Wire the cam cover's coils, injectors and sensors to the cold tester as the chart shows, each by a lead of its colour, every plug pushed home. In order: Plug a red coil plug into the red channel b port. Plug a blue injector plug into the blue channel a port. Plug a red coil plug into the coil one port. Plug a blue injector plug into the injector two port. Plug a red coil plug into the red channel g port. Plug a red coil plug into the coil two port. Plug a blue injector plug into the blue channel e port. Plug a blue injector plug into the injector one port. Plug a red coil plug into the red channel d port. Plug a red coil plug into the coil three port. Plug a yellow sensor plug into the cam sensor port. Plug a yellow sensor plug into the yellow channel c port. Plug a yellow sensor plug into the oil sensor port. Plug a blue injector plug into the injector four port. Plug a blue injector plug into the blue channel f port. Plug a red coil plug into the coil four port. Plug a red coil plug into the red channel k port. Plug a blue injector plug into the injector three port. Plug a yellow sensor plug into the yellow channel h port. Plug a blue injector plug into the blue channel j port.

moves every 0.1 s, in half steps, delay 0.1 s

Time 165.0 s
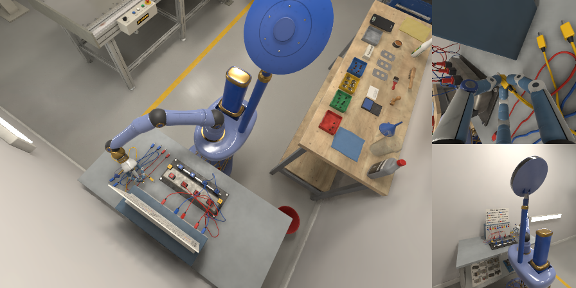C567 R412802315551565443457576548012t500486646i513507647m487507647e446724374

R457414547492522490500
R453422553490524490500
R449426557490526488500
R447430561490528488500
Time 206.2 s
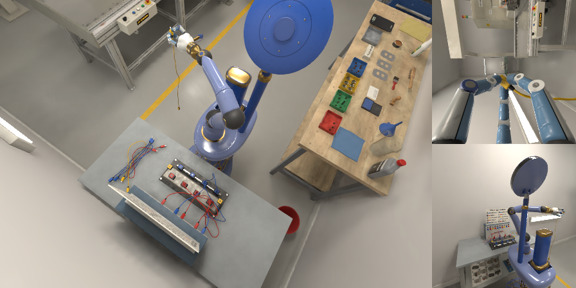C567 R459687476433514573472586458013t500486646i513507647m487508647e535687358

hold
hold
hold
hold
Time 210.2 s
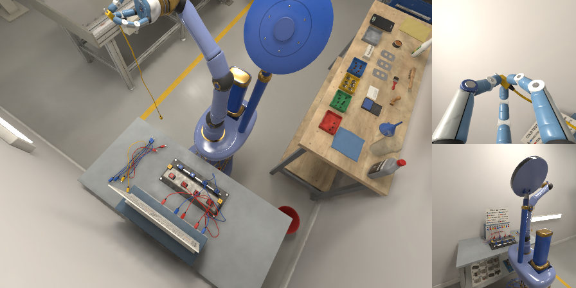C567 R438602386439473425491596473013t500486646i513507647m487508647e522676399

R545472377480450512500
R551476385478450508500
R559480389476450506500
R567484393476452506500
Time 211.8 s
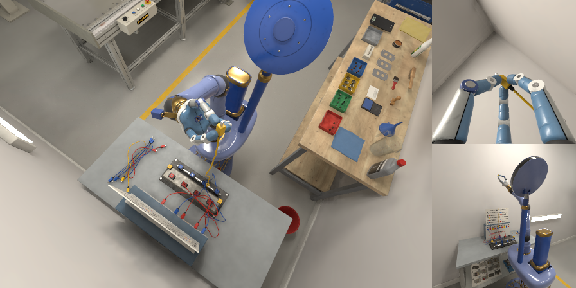C567 R515589294547432443536573442013t500486646i513507647m487508647e517676390

R627510422506490502500
R627520424506490500500e463514444
R629530424506488500500e467520426
R623544425506486502500
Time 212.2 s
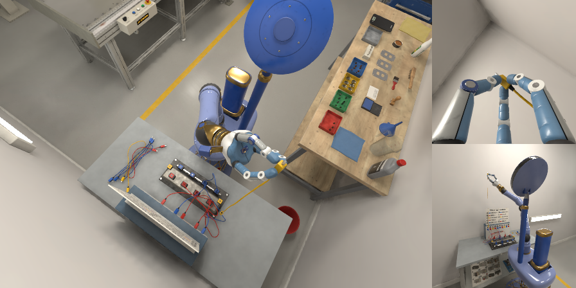C567 R543591278552433446542574448013t500486646i513507647m487508647e509678380

R623558427506486504500
R617570433508484502500
R607576439508484502500
R587572449506486502500
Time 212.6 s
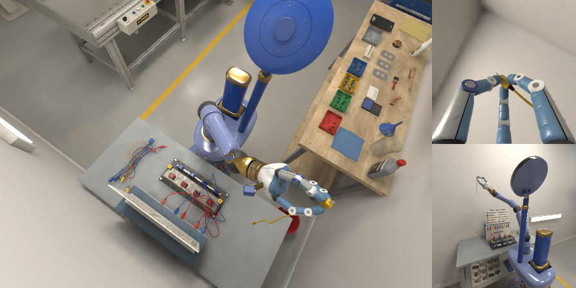C567 R569603263558436450547576456013t500486646i513507647m487508647e508684362

R569564459504488502500
R550554471504490502500
R536542478502492502500
R518524490
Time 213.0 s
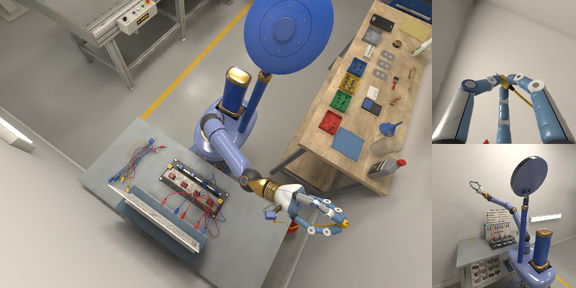C567 R582616255562437453550578462013t500486646i513507647m487508647e511690351

R506508496
R500500502
hold
hold
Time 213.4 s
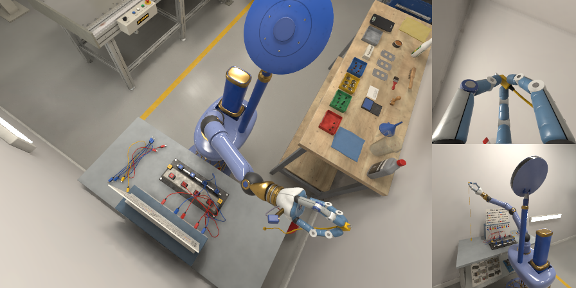C567 R584618255563438454550578463013t500486646i513507647m487508647e511691349

hold
hold
R514520496500502502500
R528540490498504506500
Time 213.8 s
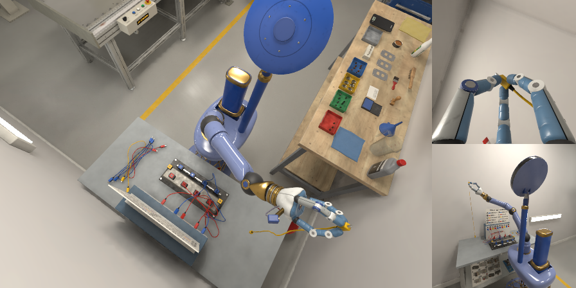C567 R584619254563438454550578463013t500486646i513507647m487508647e511691349

R536554486492510514500
R540564486486516524500
R544578487482520534500
R546590489478524538500
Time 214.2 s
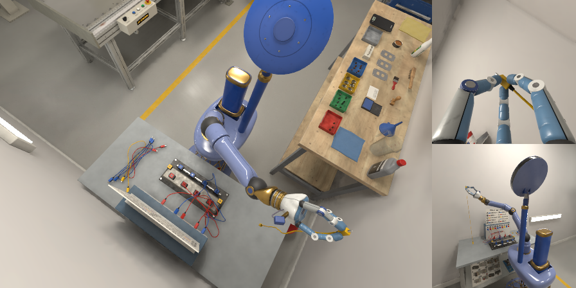C567 R593632251567443453536580452013t500486646i513507647m487508647e512692348

R536598492476524540500
R520602498475522542500
R488596510475520542500
R458586521475520544500
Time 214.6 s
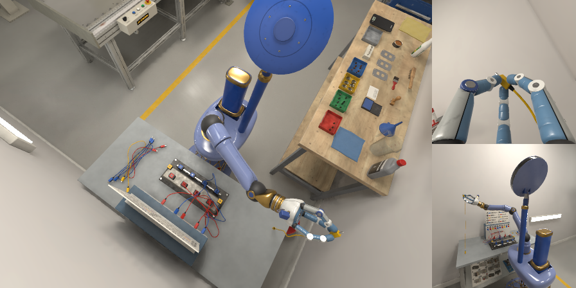C567 R599654250573454450502575434013t500486646i513507647m487507647e512691350

R428562535473518544500
R411542541473516544500
R405534541473514544500
R406536539473512544500
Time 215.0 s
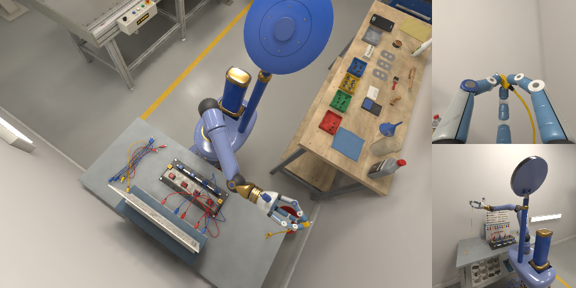C567 R583668257578468447470556423013t500486646i512507647m487507647e508683365

R408542535473510544500
R410548533473510546500
R414558529473508546500
R418566527473504546500
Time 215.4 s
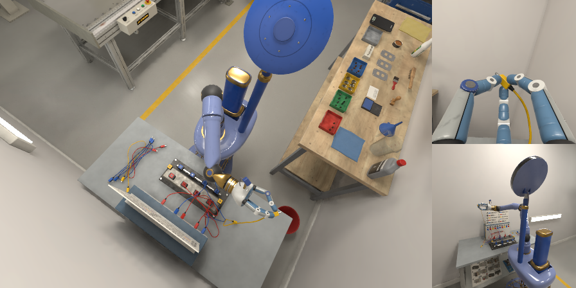C567 R563679264581483444449526418013t500486646i512507647m487507647e510678379

R424572523473502546500
R428576519473500548500
R434582517473498548500
R438588515473496548500
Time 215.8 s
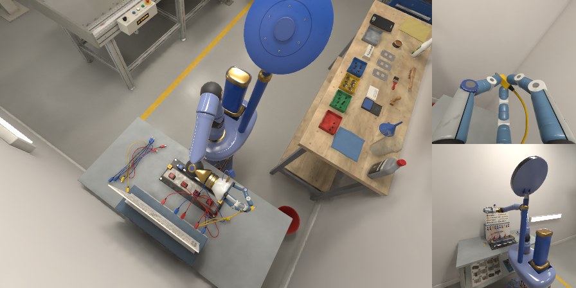C567 R546696269583500444444490418013t500486646i512507647m487507647e510678382

R444592513473494546500
R450594513475492546500
R456596517475490546500
R462598520475488546500
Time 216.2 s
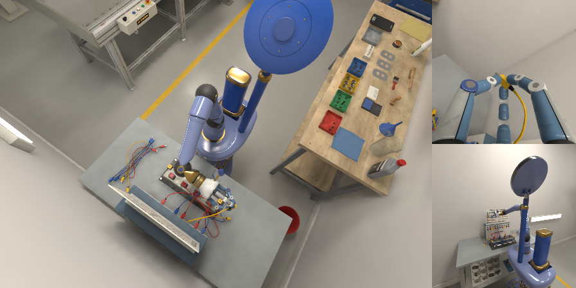C567 R534716272583516446457456421013t500486646i512507647m487507647e505679380

R470600520475484546500
R476602520475482544500
R482604522475480544500
R488604524475478542500
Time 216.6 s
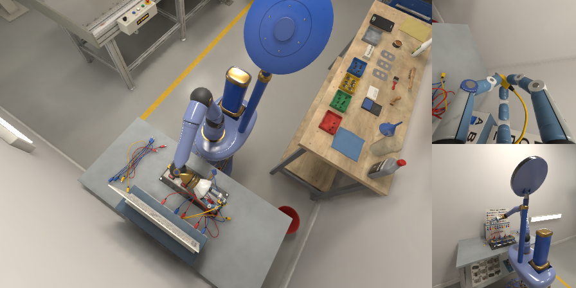C567 R528739277581532451484431429013t500486646i512507647m487507647e499681376

R494604524476474540500
R498604522478472540500
R500604520478470538500
R502604520476468534500
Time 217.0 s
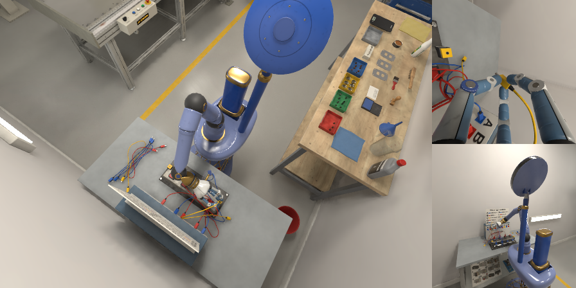C567 R527763282578547459519419445013t500486646i512507647m487507647e494684371

R504598516478468530500
R506588512482470526500
R508574508486476518500
R508560504490484512500
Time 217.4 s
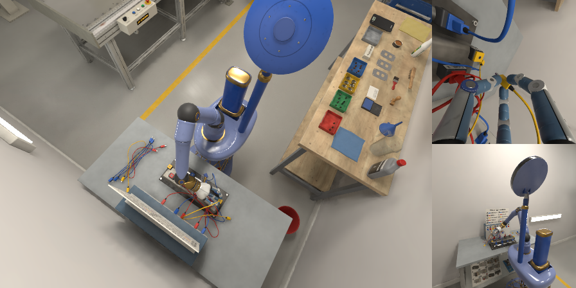C567 R527784285577556469546418466013t500486646i512507647m487507647e486691363

R508548502494492508500
R508538500
R504520500
R502506500
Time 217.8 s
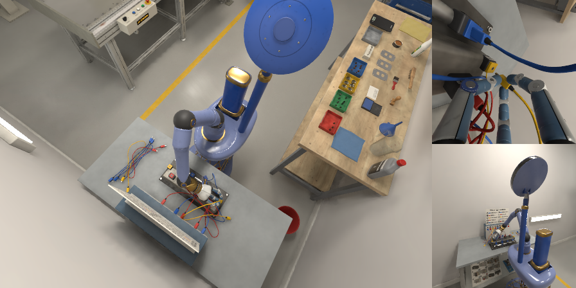C567 R529794286576557471551418472013t500486646i512507647m487507647e481696357

hold
hold
hold
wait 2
R500498500
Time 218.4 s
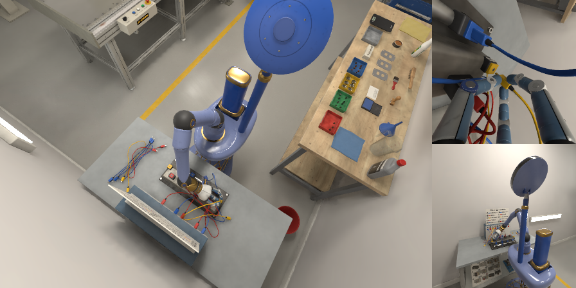C567 R529794286576558470551419472013t500486646i512507647m487507647e481696357

hold
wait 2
R502502504496500504500
R506506508492500508500
R504506508
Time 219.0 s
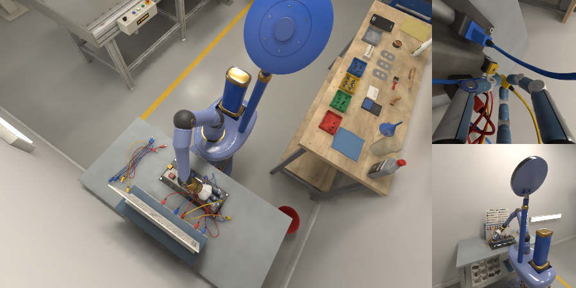C567 R529794286575559469553419474013t500486646i512507647m487507647e482696357

R502506504
R500504500
hold
hold
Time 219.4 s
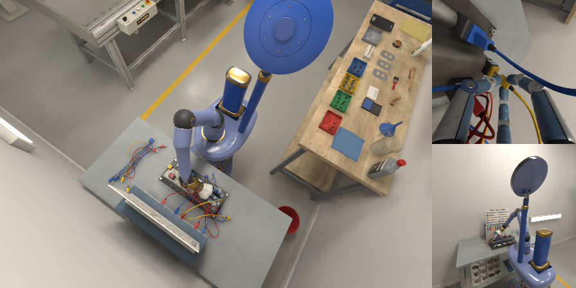C567 R530795287574559468554419475013t500486646i512507647m487507647e481696358

hold
R500502500
R500504500
R500506500
R500508500
R500508500
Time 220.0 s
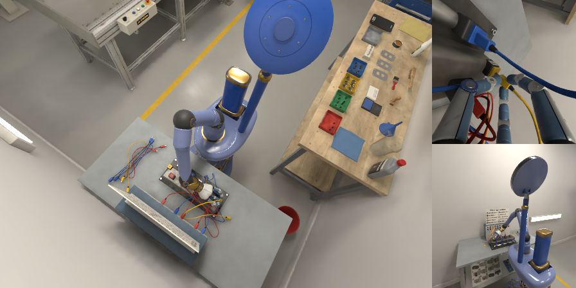C567 R530796287574559468554419475013t500486646i512507647m487507647e481696357

R500510500
R500510500
R500510500
hold
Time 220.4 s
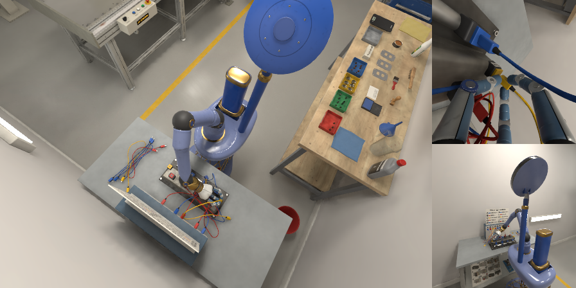C567 R530798287574559468554420475014t500486646i512509647m486509647e480697356

hold
hold
hold
R502504502502500502500t500495500i504500499m497499499
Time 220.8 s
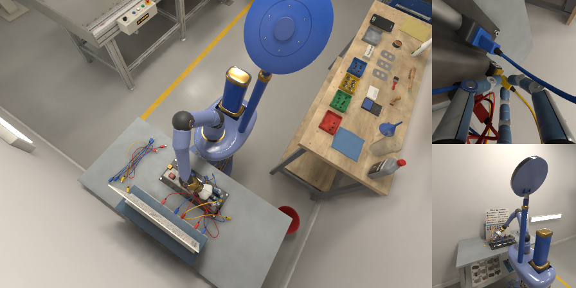C567 R530798287574560468554420475014t500486646i512509647m486510647e480697356

R502502500502500504500i505500499
R504496498504500508500i505500499m497499499
R508488496506500514500i503500500
R510480496508500518500i501500500
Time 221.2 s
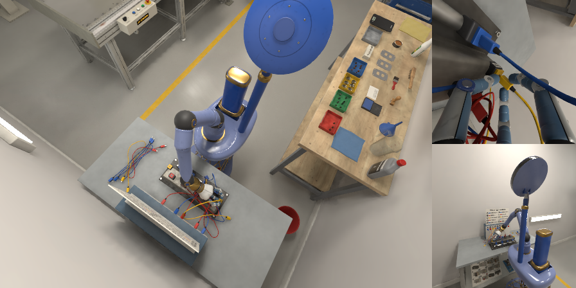C567 R530798287571564470558423473021t500482646i517509646m484509646e483696357

R510474496508502516500i499500500
R506482498504500510500m501500500
hold
hold
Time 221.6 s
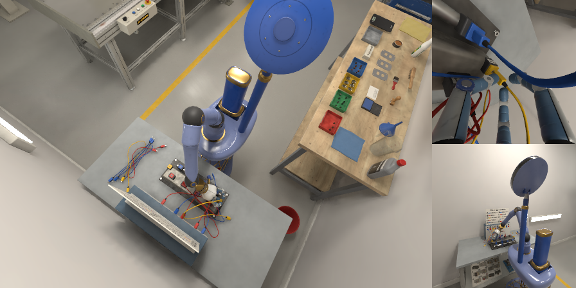C567 R532794286564572473565430471022t500481647i516509646m483509646e491691359

hold
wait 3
R500502502
hold
R500500500
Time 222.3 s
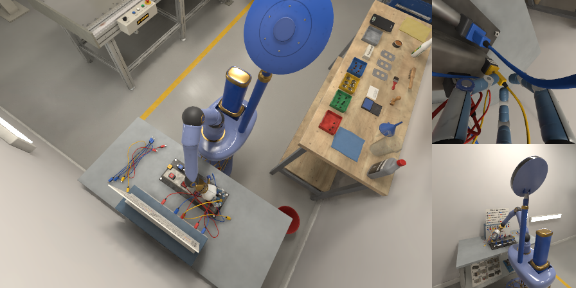C567 R532795286564572473565430470021t500481646i516509646m484509646e491691359

hold
R500498498
R502494498
R502494498
hold
Rt500501500
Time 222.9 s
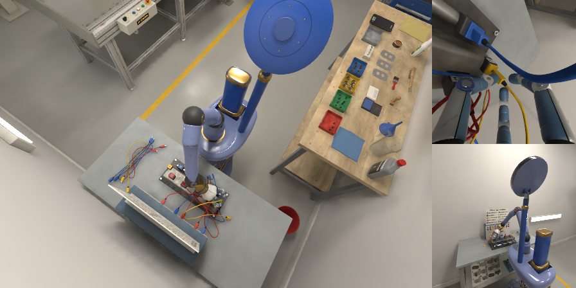C567 R532794286564572473565430471021t500481647i516509646m484509646e492690359

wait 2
Rt500496499i490494497m510494497
Rt500494499
Ri490494497m510494497
Rt500499500i490494496m510495496
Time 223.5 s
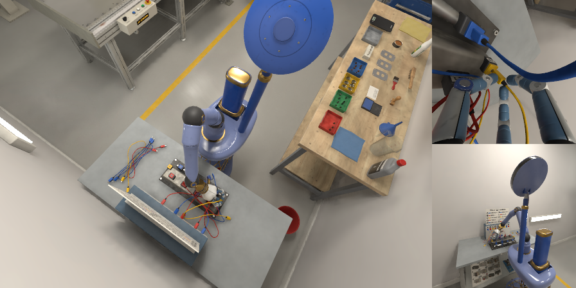C567 R532794286564572473565430471014t500478646i510505645m490505645e492690359

Rt500502501i489495496m511495496
R500500500t500503501i488496495m512496496
Rm513497494
Rm516497492
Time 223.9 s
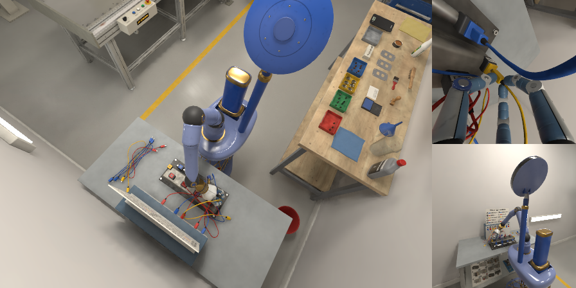C567 R532793286564572473565430471011t500478647i509503645m492503646e492690359

Rm518497490
Rt500501500m518498490
hold
hold
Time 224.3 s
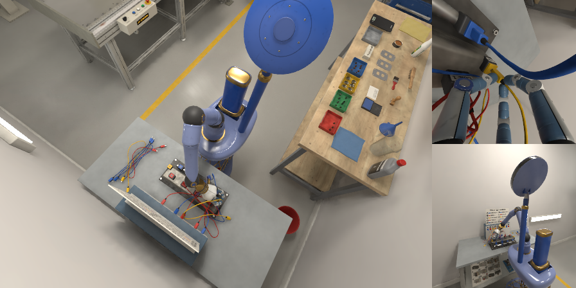C567 R532793286564572473565430471010t500478647i509503646m493503645e492690359

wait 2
R498502500
R496504500
R498508500
R500510500
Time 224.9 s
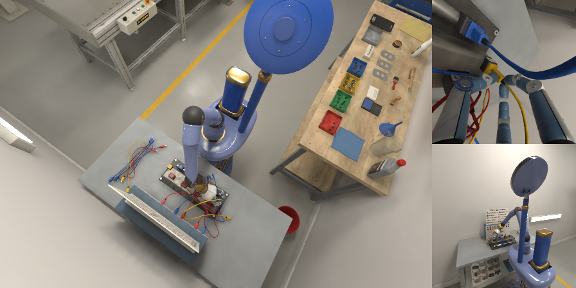C567 R531793286564572473565430471010t500479647i510503646m493504645e492690359

R500512502
R498514502
R498516502m506493495
R498518500m509487492
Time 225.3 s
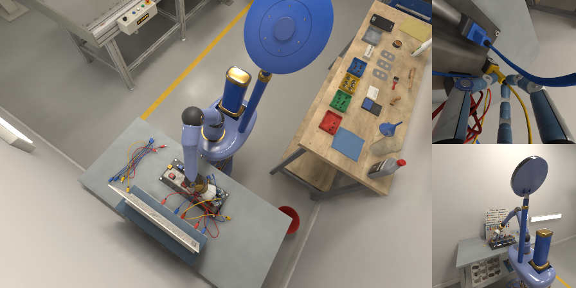C567 R531795286564571472565430471012t500479647i511506647m495507645e491691358

R498518500m509483490
Rm509482490
R500510502m509482490
Rm509482490
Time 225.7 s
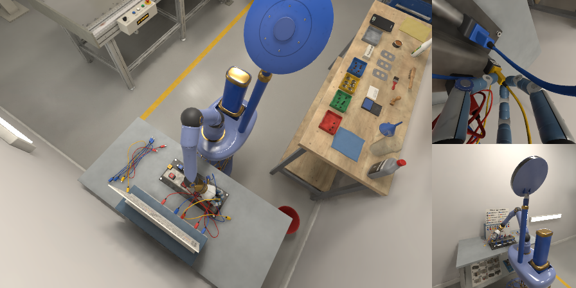C567 R531796286565571472565430471011t500479647i509506646m492505645e490692358

hold
Rt500502500i507503501m492506502
R498508502t500497500i516509501m485510502
R498502500t500493500i522511501m479513502
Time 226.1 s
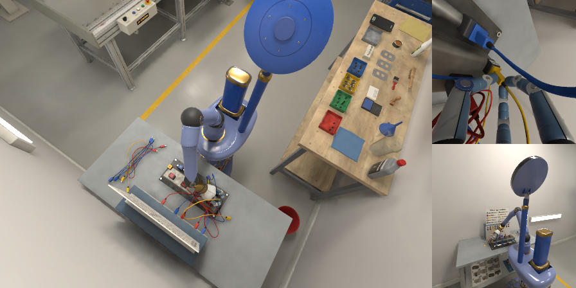C567 R531796286564571472565430471011t500479647i508506646m491504645e490692358

R500496500502500500500m483510501
R500494500i506503500m494503500
R500494500i499500500m502499500
R500494500i496498500
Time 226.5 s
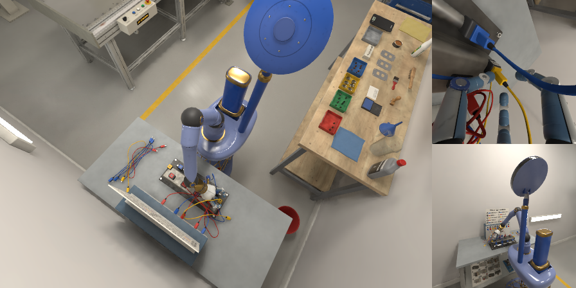C567 R531796286564572473565430470045t500473647i528516647m472516647e490691358

R494488504
R486478508
R480466514
R480452516
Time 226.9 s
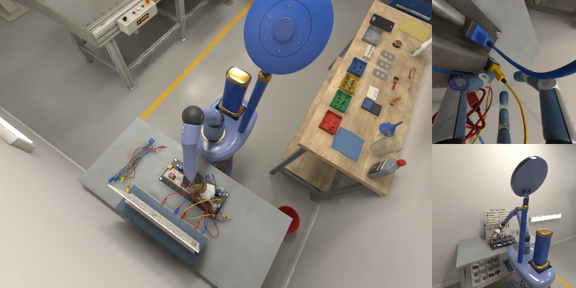C567 R529793287564572473565430470040t500472647i524514647m475514647e491690360

R482434520
R486422524
R494414526
R502412526
